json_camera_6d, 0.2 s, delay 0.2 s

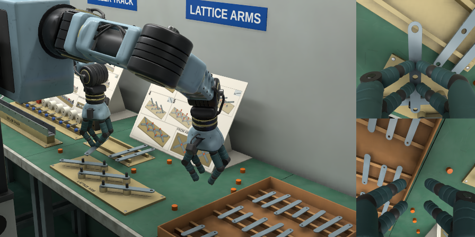R 70 137 1252, 5 89 44, -90 -15 41, 24, tips 18 -20 131, 19 20 131, -19 20 131, -19 -20 131. L -259 74 1631, 0 95 32, 96 10 -28, 1, tips 19 8 129, 19 -9 129, -19 -9 129, -19 8 129. Base. Camera 662, 1 -95 -32
{"right": {"position": [0.070, 0.137, 1.252], "rotation": [-0.434, 0.421, -0.797, -0.900, -0.153, 0.409], "gripper": 0.024, "thumb": [0.018, -0.020, 0.131], "index": [0.019, 0.020, 0.131], "middle": [-0.019, 0.020, 0.131], "ring": [-0.019, -0.020, 0.131]}, "left": {"position": [-0.259, 0.074, 1.631], "rotation": [0.292, -0.310, 0.905, 0.956, 0.096, -0.276], "gripper": 0.001, "thumb": [0.019, 0.008, 0.129], "index": [0.019, -0.009, 0.129], "middle": [-0.019, -0.009, 0.129], "ring": [-0.019, 0.008, 0.129]}, "base": [0.000, 0.000, 0.000]}

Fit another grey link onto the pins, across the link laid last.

{"right": {"position": [0.069, 0.136, 1.252], "rotation": [-0.433, 0.421, -0.797, -0.900, -0.153, 0.409], "gripper": 0.024, "thumb": [0.019, -0.020, 0.131], "index": [0.019, 0.020, 0.131], "middle": [-0.019, 0.020, 0.131], "ring": [-0.019, -0.020, 0.131]}, "left": {"position": [-0.286, 0.085, 1.571], "rotation": [-0.034, -0.319, 0.947, 0.999, -0.006, 0.034], "gripper": 0.000, "thumb": [0.019, -0.008, 0.120], "index": [0.019, 0.016, 0.114], "middle": [-0.019, 0.017, 0.113], "ring": [-0.019, -0.016, 0.114]}, "base": [0.000, 0.000, 0.000]}
